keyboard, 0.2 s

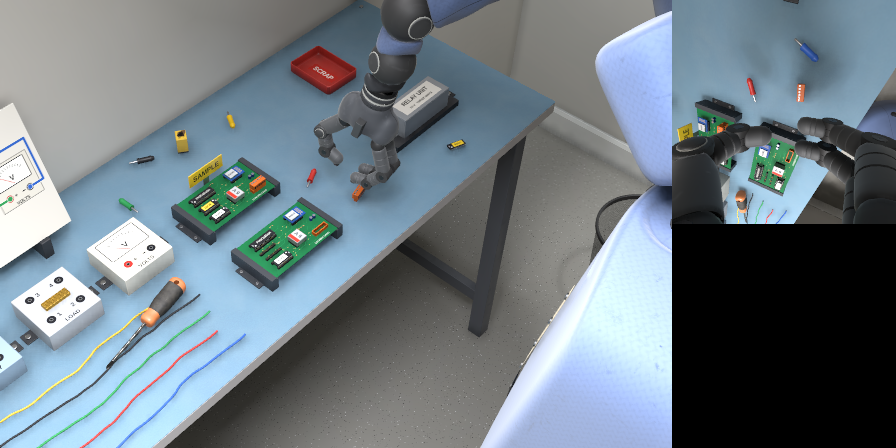R 33 1275 1310, -26 96 3, 84 24 -49, 28, tips 0 -26 158, 15 25 160, -15 24 160. Base. Camera 1373, 1 74 68, 100 -1 0

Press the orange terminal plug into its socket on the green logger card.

> d9 f14 w6 q1 l8 x1 B 0 0 -0.1
